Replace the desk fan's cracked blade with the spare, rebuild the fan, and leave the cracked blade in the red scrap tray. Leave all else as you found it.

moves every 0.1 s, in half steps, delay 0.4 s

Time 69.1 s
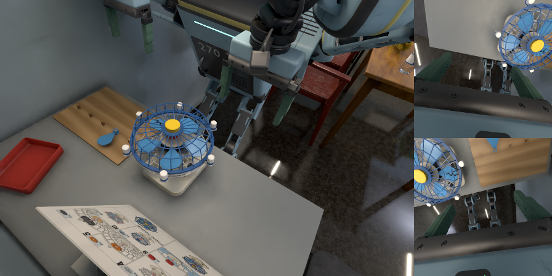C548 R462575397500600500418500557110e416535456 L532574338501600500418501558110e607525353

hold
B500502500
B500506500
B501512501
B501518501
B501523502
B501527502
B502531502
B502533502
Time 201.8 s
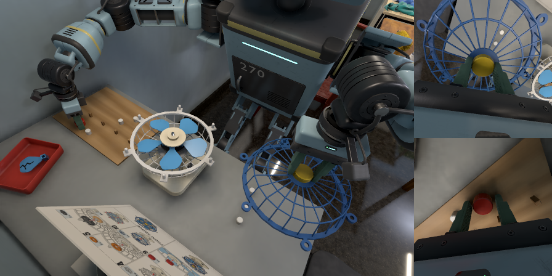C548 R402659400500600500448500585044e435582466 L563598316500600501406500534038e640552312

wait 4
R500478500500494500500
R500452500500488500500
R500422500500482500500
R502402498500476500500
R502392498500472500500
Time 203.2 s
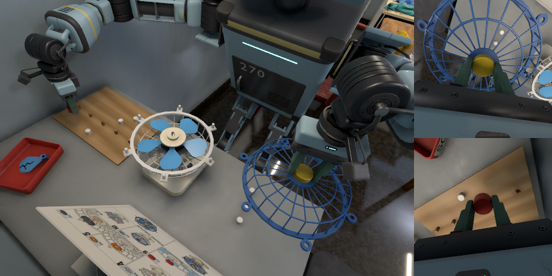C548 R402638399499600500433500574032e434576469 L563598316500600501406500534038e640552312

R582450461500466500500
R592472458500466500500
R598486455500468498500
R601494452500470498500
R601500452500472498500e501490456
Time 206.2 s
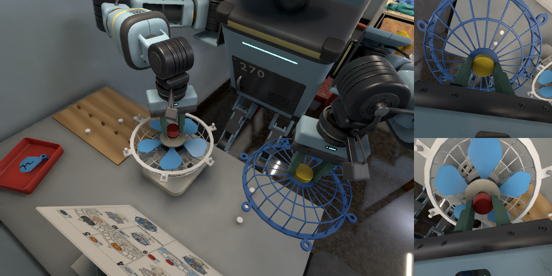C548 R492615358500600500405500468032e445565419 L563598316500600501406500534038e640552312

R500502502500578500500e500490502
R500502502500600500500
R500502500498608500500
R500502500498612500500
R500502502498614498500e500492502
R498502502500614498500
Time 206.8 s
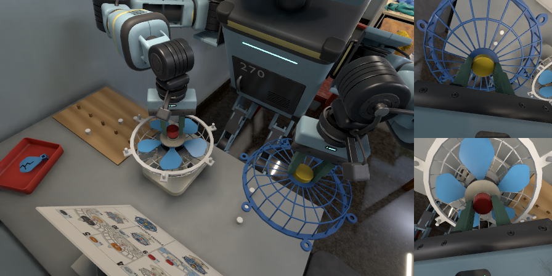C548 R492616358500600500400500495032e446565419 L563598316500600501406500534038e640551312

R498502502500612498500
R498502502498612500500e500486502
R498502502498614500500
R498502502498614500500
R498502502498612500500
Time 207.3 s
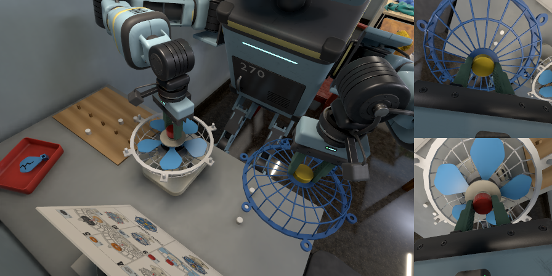C548 R492616358500600500444499583032e446563419 L563598316500600501406500534038e640552312

R498502502498612500500e500488504
R498502502498614500500
R498502502498614500500
R498502504498612500500e500488504
R498502504500612500500
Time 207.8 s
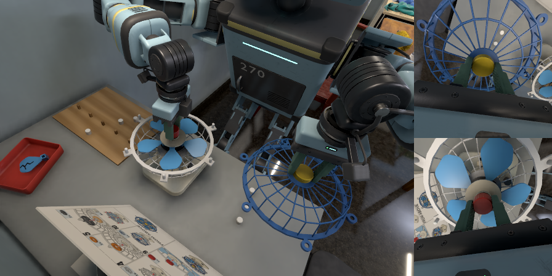C548 R492616358500600501543499590032e446560419 L563598316500600501406500534038e640552312

R498502504500614500500
R498502504500614500500e504482502
R500502504500612500500
R500502504500612500500
R500502504500612500500
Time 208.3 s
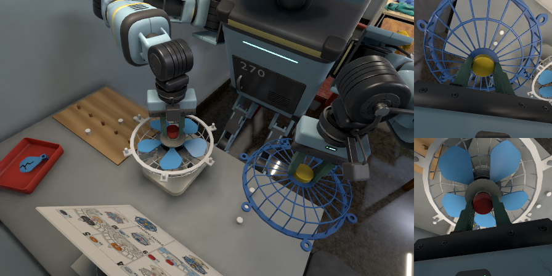C548 R492616357501600500600499508032e446557420 L563597315500600500406500534038e640551312

R500502504500612498500e504484502
R500502502500614498500
R500502502500614498500
R500502502500610498500
R500502502498598500500e506480501
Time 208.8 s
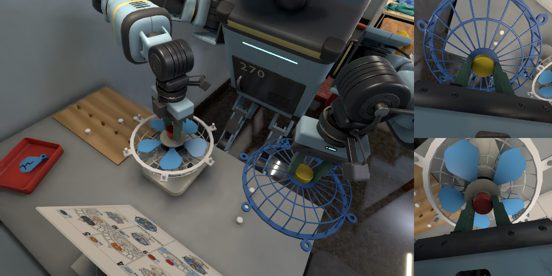C548 R492616358500600500557500418032e447554420 L563598316500600501406500534038e640551312

R500502502498578500510
R500502502498546500508
hold
hold
hold
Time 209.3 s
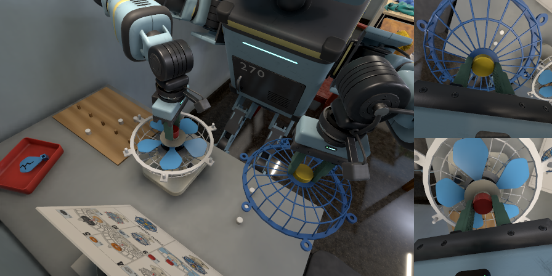C548 R492616358500600500461500408032e449549420 L563598316500600501406500534038e640551312

hold
hold
hold
R500498498500454500500
R500500500500408500500
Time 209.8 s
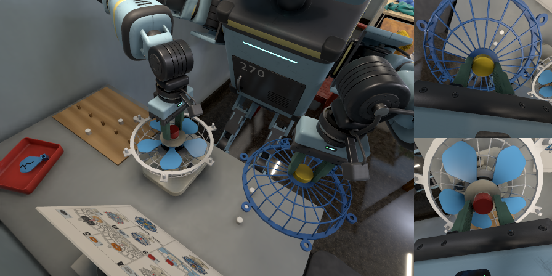C548 R492617358500600500443500418040e449548421 L563598316500600501406500534038e640551312

R500500500500390500500
R500500500502388500500
R500500500500388502500e500510496
R500500500500388502500
R500500500500388500500
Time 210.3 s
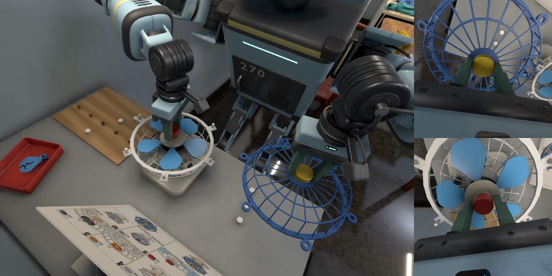C548 R492617358500600500474500404040e448550421 L563598316500600501406500534038e640551312

R500500500500388500500
R500500500500388500500
R500500500500388500500e498508500
R500500500500390500500
R500500500500388502500
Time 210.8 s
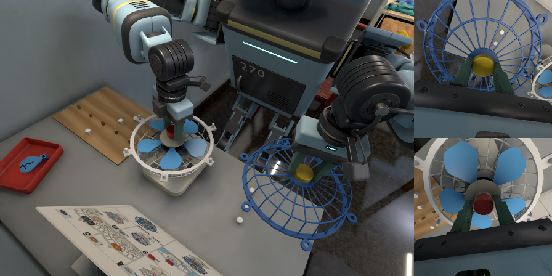C548 R492617358500600500570500429040e447554420 L563598316500600501406500534038e640551312

R500500500500388502500
R500500500500388500500
R500500500502388500500e498508500
R500500500502388500500
R500500500500388500500
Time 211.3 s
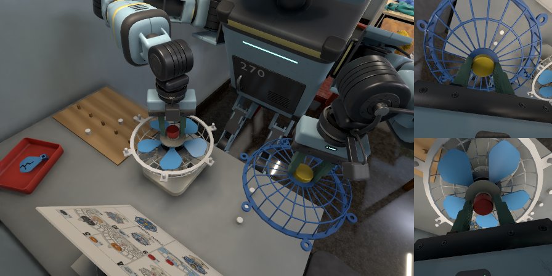C548 R492617358500600500597500524040e446558420 L563598316500600501406500534038e640551312

R500500502500390500500
R500498500500390500500e500506498
R500500500500388502500
R500500500500388502500
R500498500500396500500e500502500
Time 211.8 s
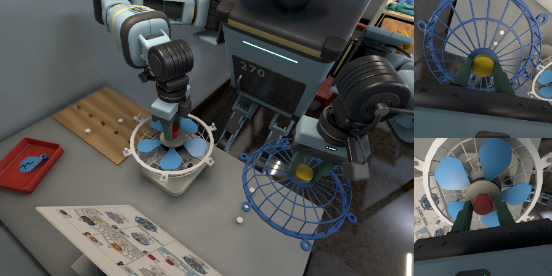C548 R492617358500600500527500596040e446561420 L563598316500600501406500534038e640551312

R500502500500436500500
R500500500500478500500
R500502502502496500500
R500500500500500500460
hold
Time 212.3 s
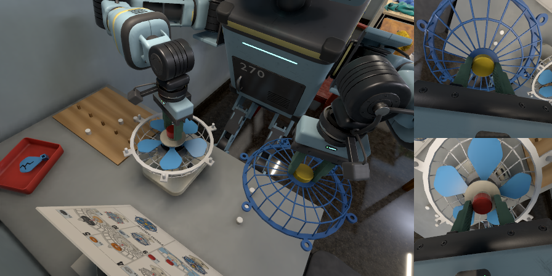C548 R492616358500600500433500574040e446563420 L563597316500600501406500534038e640551312

hold
hold
R498500500500508500500
R498500500500546500500
R498500502500588500500
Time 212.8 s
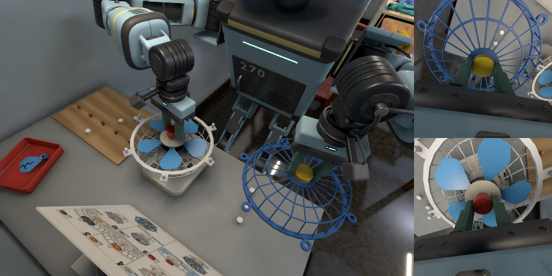C548 R492616358500600500425500567033e446563420 L563598316500600501406500534038e640551312

R498500502500608500500
R498500502500612500500e500488502
R498500502500614500500
R498500502500614498500
R498500502500614498500e498488504
